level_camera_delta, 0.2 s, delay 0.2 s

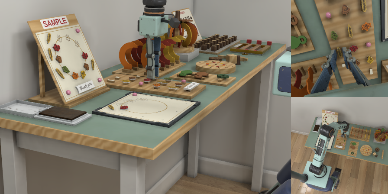R 31 361 1516, 0 100 0, -43 1 -90, 21. Base. Camera 401, 0 28 96, 100 -2 0

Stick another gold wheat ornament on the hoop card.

R500500500500500500488 B500500500
